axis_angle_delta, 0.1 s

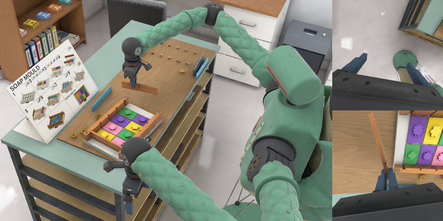R 748 -146 133, -3 -1 -100, -5 100 -1, 7. L 467 509 263, 0 0 -100, 0 -100 0, 110. Base. Camera 202 1159 1289, 20 -70 -68, -95 -32 5

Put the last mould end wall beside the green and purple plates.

right position: -2.0 5.1 0.1; rotation: 0.03 0.02 -1.00 11.5; gripper: 0.0
left position: 0.0 0.0 0.0; rotation: 0.66 -0.75 -0.01 0.1
base: 0.0 0.0 0.0
